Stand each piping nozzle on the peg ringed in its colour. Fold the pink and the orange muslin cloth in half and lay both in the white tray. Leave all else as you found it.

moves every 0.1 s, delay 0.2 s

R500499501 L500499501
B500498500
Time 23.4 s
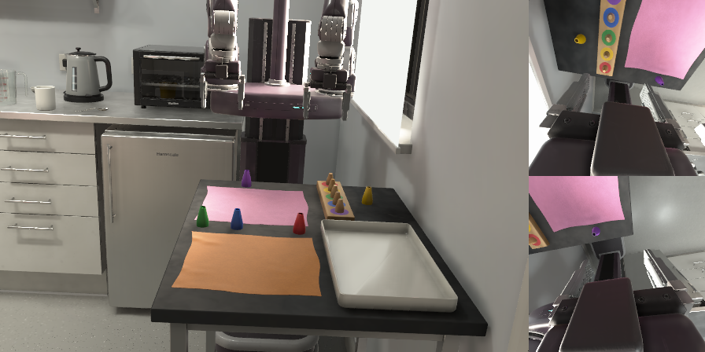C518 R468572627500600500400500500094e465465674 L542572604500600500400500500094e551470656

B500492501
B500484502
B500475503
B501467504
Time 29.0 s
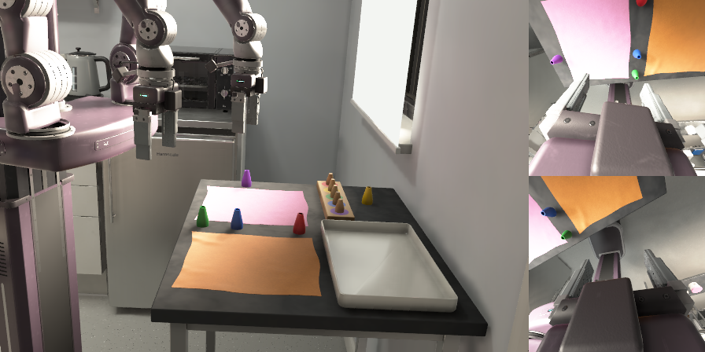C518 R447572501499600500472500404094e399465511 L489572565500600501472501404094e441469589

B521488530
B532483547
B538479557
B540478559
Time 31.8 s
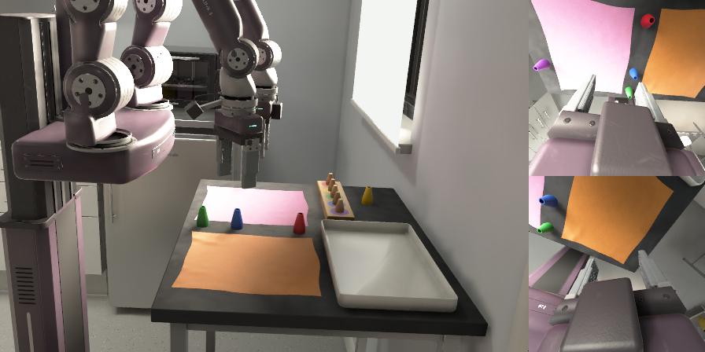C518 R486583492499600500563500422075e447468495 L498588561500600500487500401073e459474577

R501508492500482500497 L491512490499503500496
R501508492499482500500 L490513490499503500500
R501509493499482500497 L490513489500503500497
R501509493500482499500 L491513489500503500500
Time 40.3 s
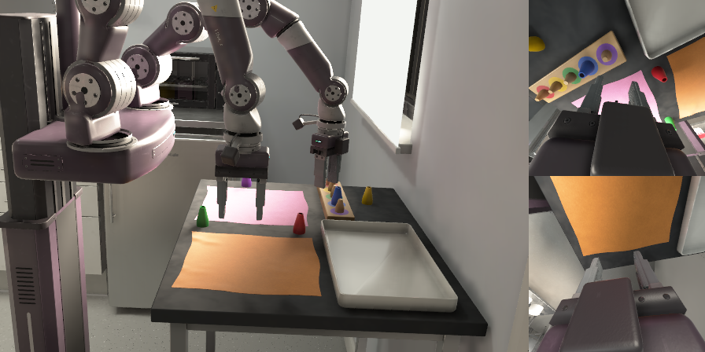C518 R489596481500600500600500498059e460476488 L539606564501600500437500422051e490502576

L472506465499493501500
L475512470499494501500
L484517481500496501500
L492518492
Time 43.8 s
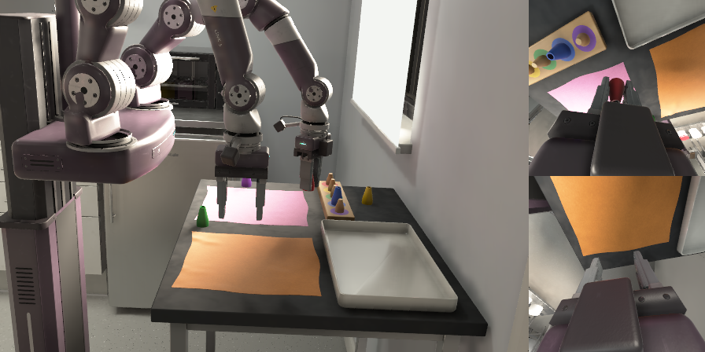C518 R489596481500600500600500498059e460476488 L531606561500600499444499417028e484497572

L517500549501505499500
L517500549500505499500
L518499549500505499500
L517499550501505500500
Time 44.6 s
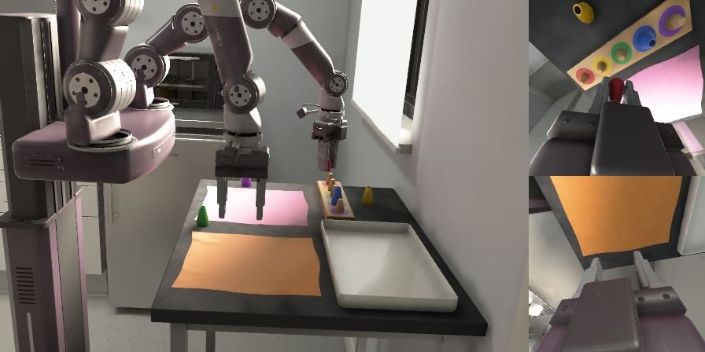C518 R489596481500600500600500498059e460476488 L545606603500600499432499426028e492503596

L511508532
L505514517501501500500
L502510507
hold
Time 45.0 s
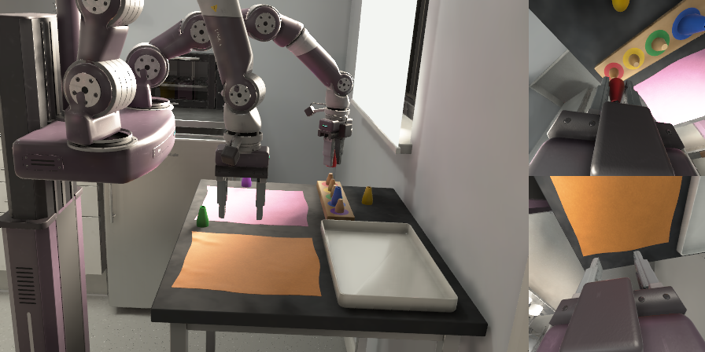C518 R489596481500600500600500498059e460476488 L551609620500600500429500430028e495511606

hold
hold
hold
hold
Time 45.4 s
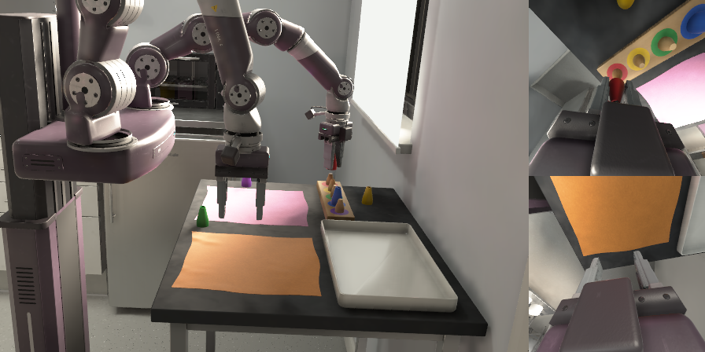C518 R489596481500600500600500498059e460476488 L551611621500600500428500430028e496514607

L499512499
L498524499
L498526499
L499521500
L499513500
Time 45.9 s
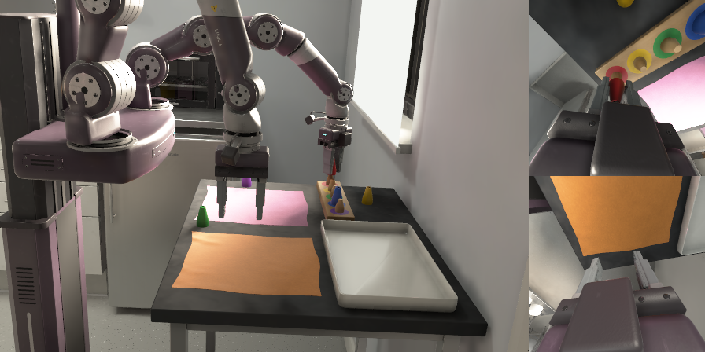C518 R489596481500600500600500498059e460476488 L551616621499600500428500430028e497518607

L499505500500500499513
hold
hold
hold
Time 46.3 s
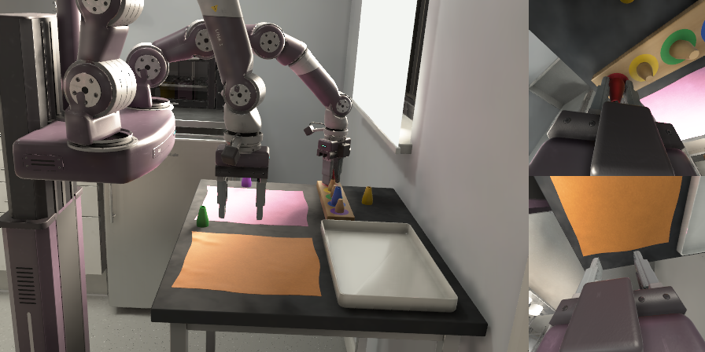C518 R489596481500600500600500498059e460476488 L551623621500600500428500430040e498522608

L499498499
hold
hold
hold
hold
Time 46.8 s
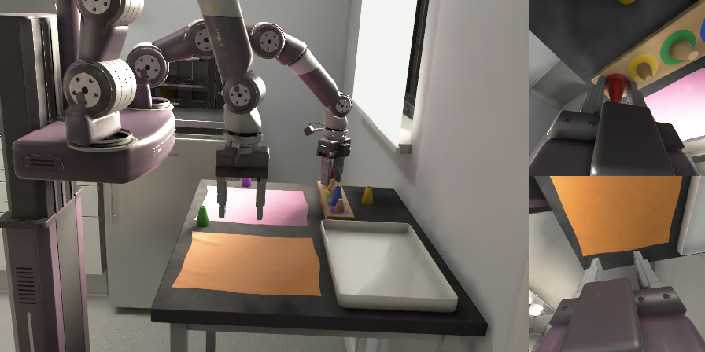C518 R489596481500600500600500498059e460476488 L551623620500600500428500430041e498522607

L499484500
L500468499499500500503
L506460493498498498500
L514463485497494496504
L524477475494490493500
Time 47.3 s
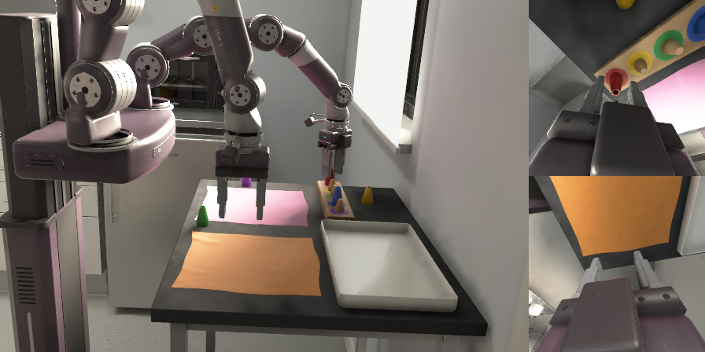C518 R489596481500600500600500498059e460476488 L552614620501600499429500430044e496517607

L531493469492488492505
L534504468492488491500
L531511470493489491500
L522516478495492494500
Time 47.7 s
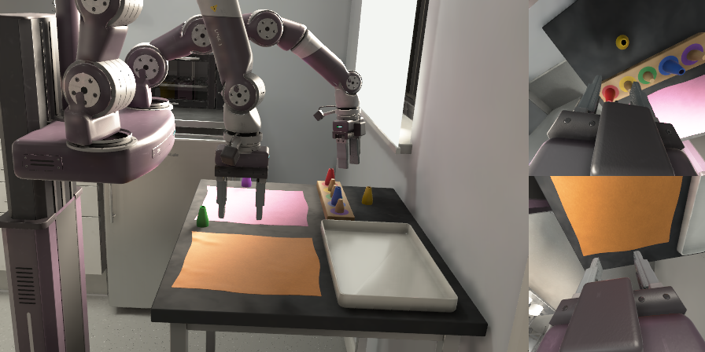C518 R489596481500600500600500498059e460476488 L564607609512599492440501420053e497514604

L512518488497496497500
L505512495
hold
hold
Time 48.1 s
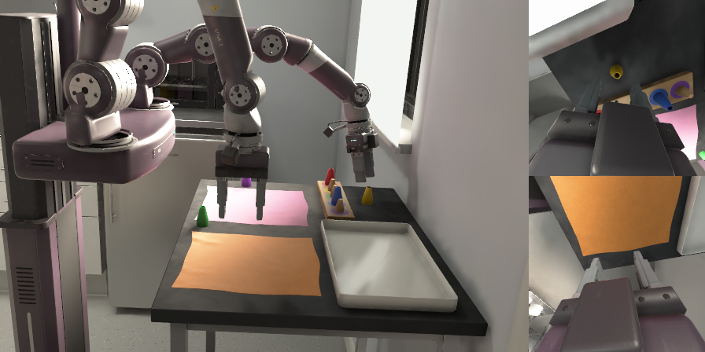C518 R489596481500600500600500498059e460476488 L572614601520597488449499414053e500524600

hold
hold
L502513499500500499500
L505527498
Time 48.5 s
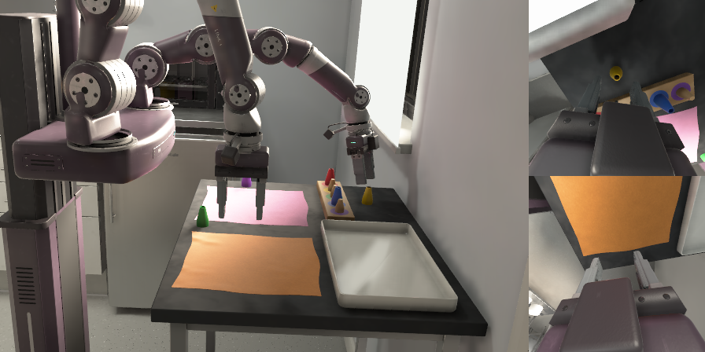C518 R489596481500600500600500498059e460476488 L573614601520597487449500414053e500525600

L505529497
L505523497
L502514498
L500507499
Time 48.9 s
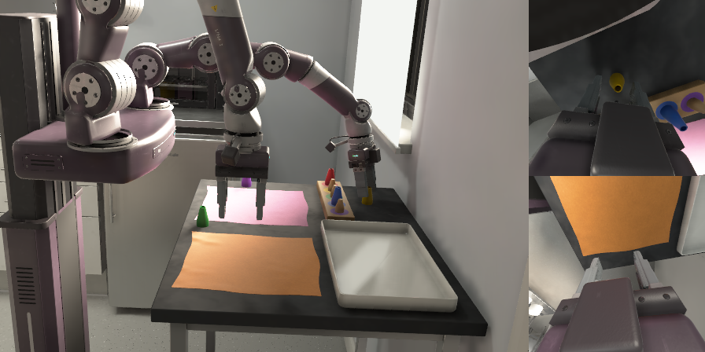C518 R490596481500600500600500498059e460476488 L575624600521597487448500414053e502534600

L499502500
hold
hold
L499499500500500500460
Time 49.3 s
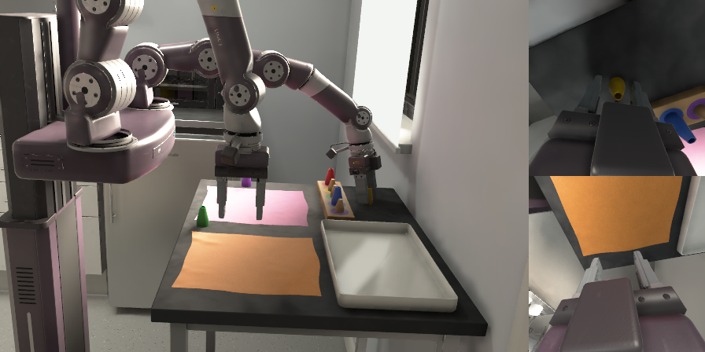C518 R489596481500600500600500498059e460476488 L576628600521597487448500414053e502540599

L499499500500500500460
L499499500500500500462
hold
hold
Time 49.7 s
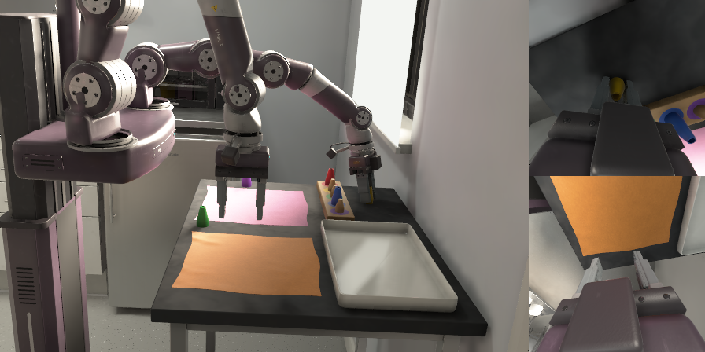C518 R489596481500600500600500498059e460476488 L576628600521597487449500414028e502540599

L498499500
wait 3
L499499500
L497491501
L494476503
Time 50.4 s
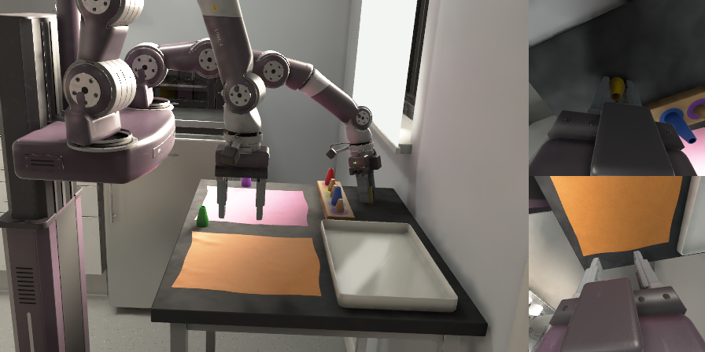C518 R489596481500600500600500498059e460476488 L576628600521597487449500414028e502540599

L489462505500502500500
L483454507500504500500
L478458508500508501500
L474473509500514501500
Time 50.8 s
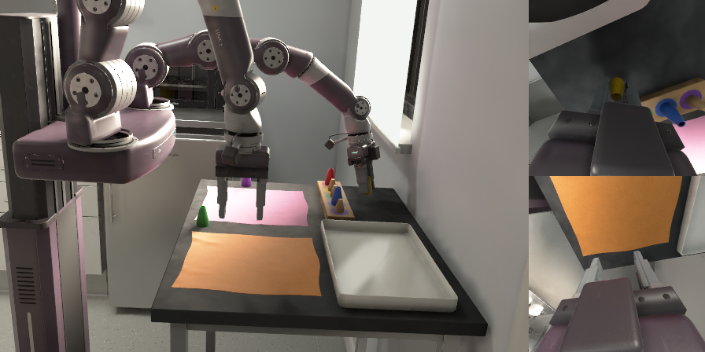C518 R490596481500600500600500498059e460476488 L574619601522597487448501415028e501529600

L473487508500518501500
L474495507500519501500
L475499507500519501500
L475501506500518501500
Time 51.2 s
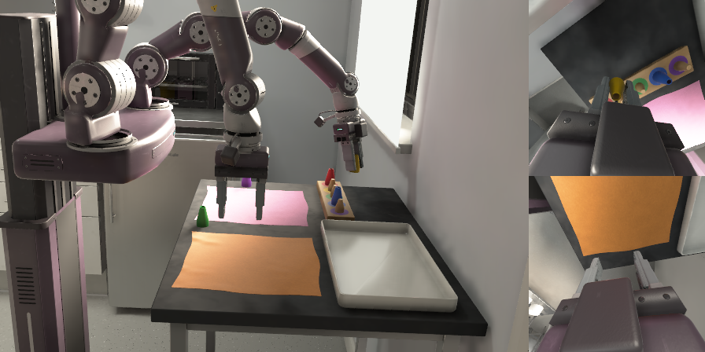C518 R489596481500600500600500498059e460476488 L563606604519597484433501426028e495512603

L479505505500515500500
L485511504500511500500
L490512502500507500500
L496506501
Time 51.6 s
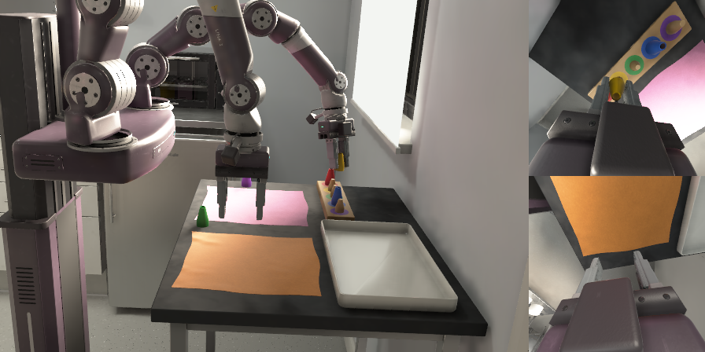C518 R489596481500600500600500498059e460476488 L553607607514597479416500446028e492508606

hold
hold
hold
hold
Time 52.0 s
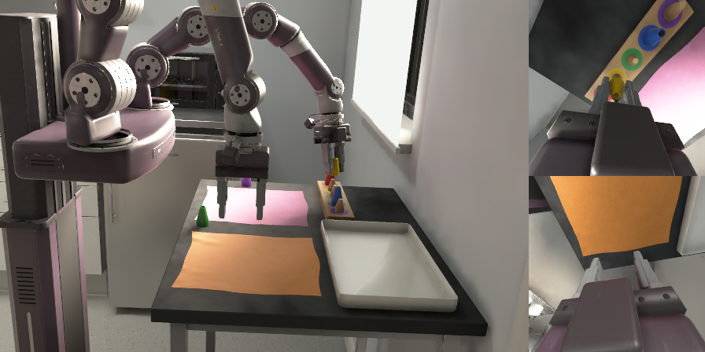C518 R489596481500600500600500498059e460476488 L551611607512597478412500452028e492510607

L498511499
L497523499
L498525499
L498521500
L499512500
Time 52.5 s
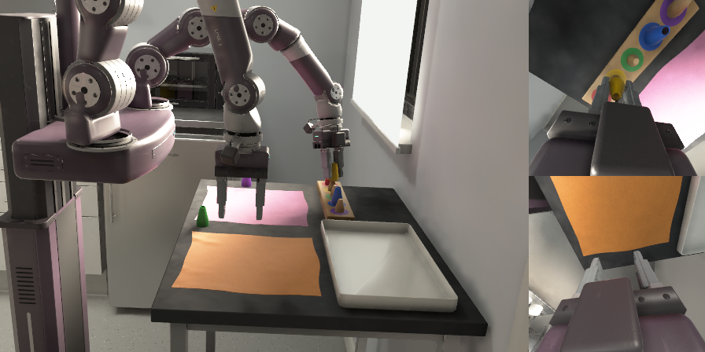C518 R489596481500600500600500498059e460476488 L551616607512597478412500452028e494513607

L498505500500500500513
hold
L499498500
hold
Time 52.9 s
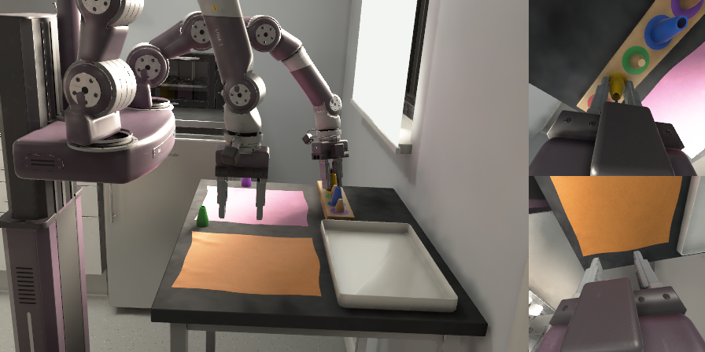C518 R489596481500600500600500498059e460476488 L551623607512597478412500452041e495518608

hold
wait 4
L499499499
hold
hold
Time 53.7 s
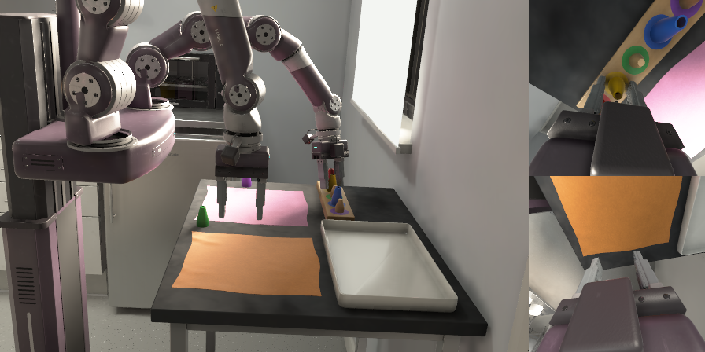C518 R489596481500600500600500498059e460476488 L551622607512597478412500452041e495518608

hold
L499484500
L497468500
L489462503502502500500
Re500500500 L478464506503505501503e486463500
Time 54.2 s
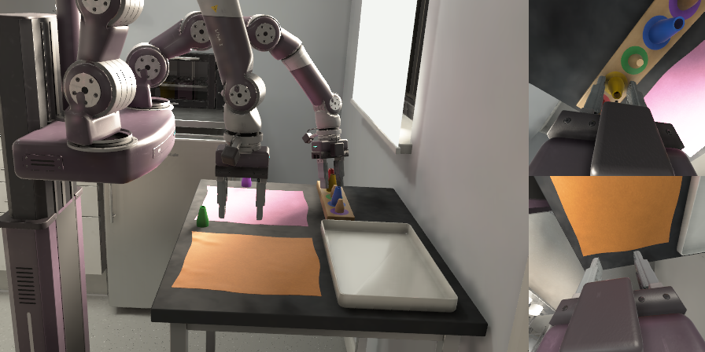C518 R490596481500600500600500498059e460476488 L551620607512597478412500452041e494516607

L464477510504508501500
L454493514505511502500
L449500516506513502500
L448501516506513502505
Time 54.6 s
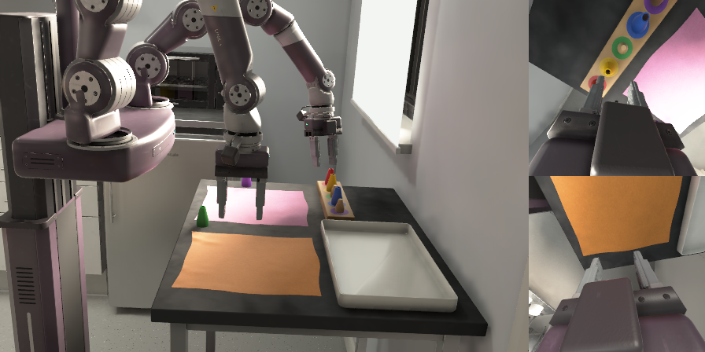C518 R489596481500600500600500498059e460476488 L541606609511598482409502458044e488500607

L448501515506512502500
L448500516506512502500
L449500516506513503500
L449501515507513503504
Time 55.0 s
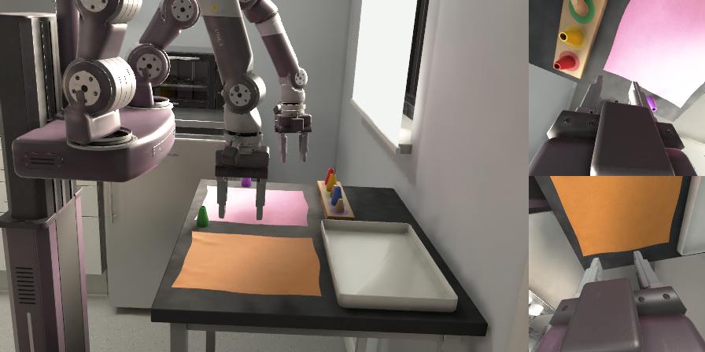C518 R489596481500600500600500498059e460476488 L519606616506599488403503476049e478492609

L451506515507512502500
L456511514505510502500
L470516509503507502500
L485519504502504501500
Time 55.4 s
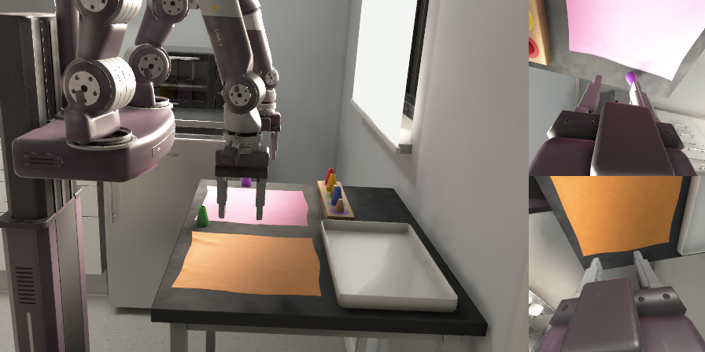C518 R489596481500600500600500498059e460476488 L498608622502600497400502495053e470487611

L494513501
hold
hold
hold
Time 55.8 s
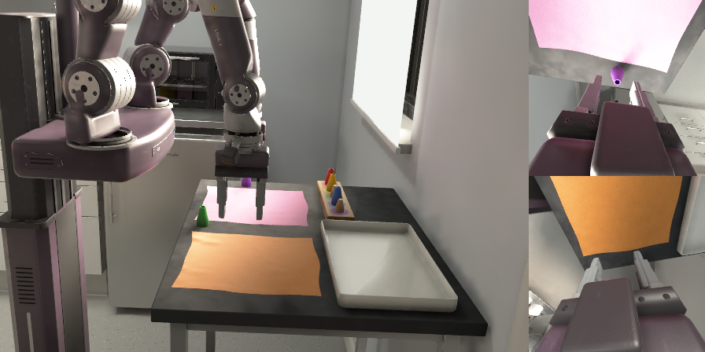C518 R489596481500600500600500498059e460476488 L490615624500600499400500502053e471490615

L499509500
L499520501
L499523501
L499520500501500500500
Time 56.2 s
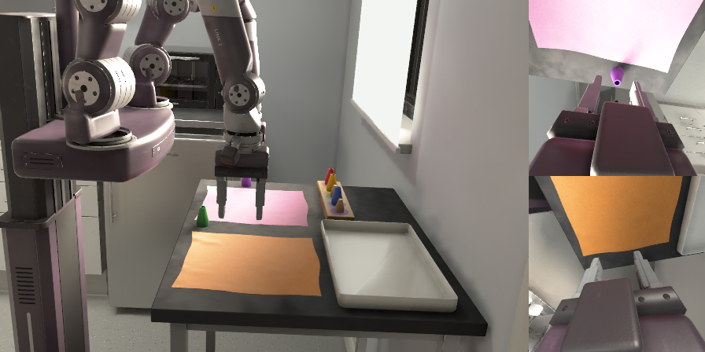C518 R489596481500600500600500498059e460476488 L489616624500600500400500502053e472492615

L499517500
L499514500500500500460
L499508500500500500460
L499503500500500499465
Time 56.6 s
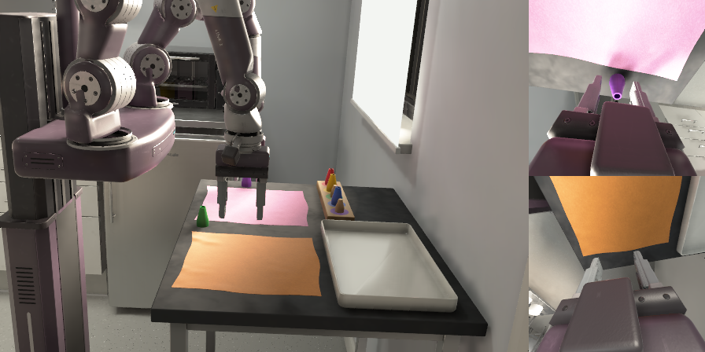C518 R490596481500600500600500498059e460476488 L489626624500600500400500502053e477500617

hold
hold
hold
L499485500
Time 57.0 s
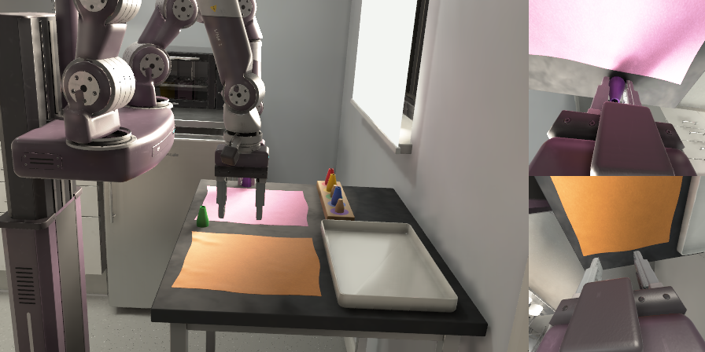C518 R489596481500600500600500498059e460476488 L489628624500600500400500502028e478502618

L500469499
L502457496500500501500
L505454492
L516464482
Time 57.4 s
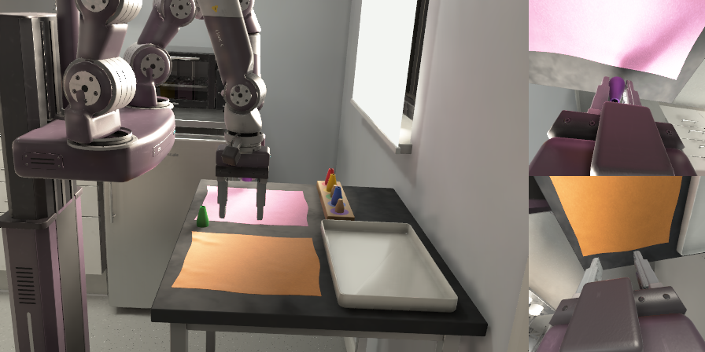C518 R490596481500600499600500498059e460476488 L490622624501600500400501502028e475496616

L528479471
L536490465
L538497463
L537499462
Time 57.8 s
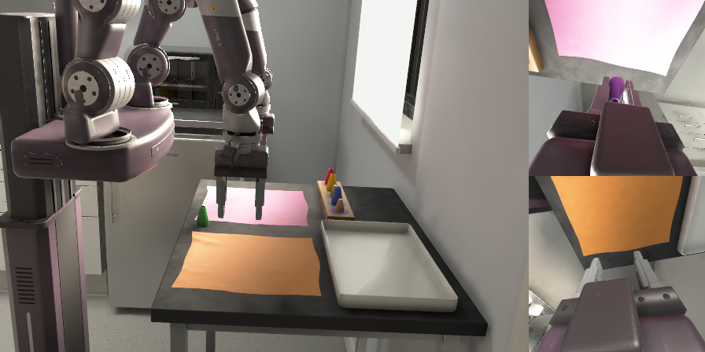C518 R489596481500600500600500498059e460476488 L497607617499600501400499502028e471486607

L536499462
L536499462
L536499463
L536499463
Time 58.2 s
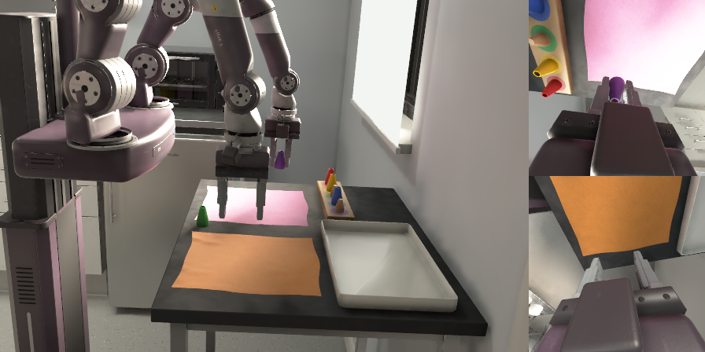C518 R490596481500600499600500498059e460476488 L514606601499600501400499502028e479489596

L537500462
L537500462
L537499463
L536499463
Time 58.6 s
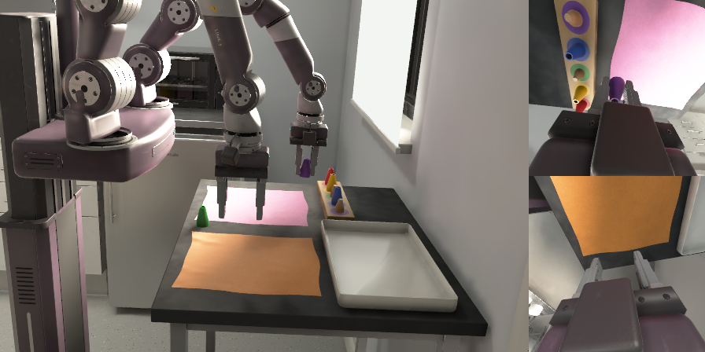C518 R489596481500600499600500498059e460476488 L531607585499600501400499501028e486497587

L533501466
L523508476
L513514487
L505510494
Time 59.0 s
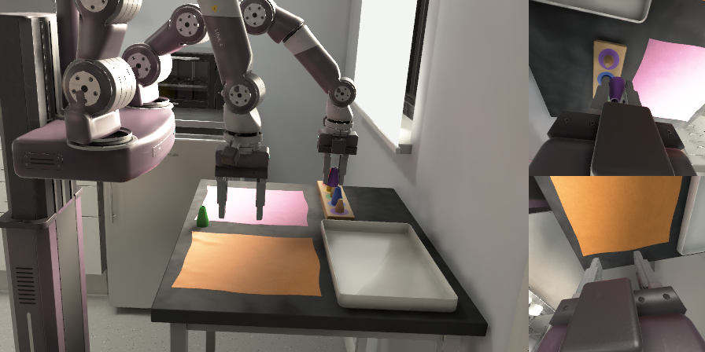C518 R489596481500600500600500498059e460476488 L548607570499600501400499501028e493508578

hold
hold
hold
L499511501
